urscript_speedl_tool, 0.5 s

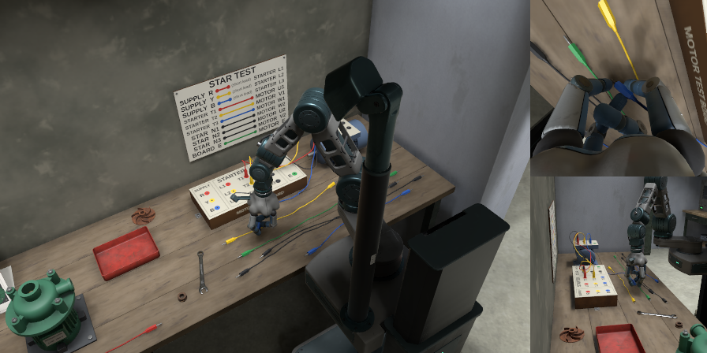R -83 1194 1061, -5 100 -6, 70 8 71, 0, tips 0 -28 160, 25 0 161, 0 -23 98, 5 0 142. Base. Camera 2006, -4 67 74, 100 7 0

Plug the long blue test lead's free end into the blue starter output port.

speedl(in_tool([-0.014, 0.017, 0.018, 0.19, 0.09, 0.37]), a=5)
rq_move(255)
set_thumb([0.000, 0.000, 0.000])
set_index([0.000, 0.000, 0.000])
set_middle([0.000, 0.000, 0.000])
set_ring([0.000, 0.000, 0.000])
set_base([0.000, 0.000, 0.000])
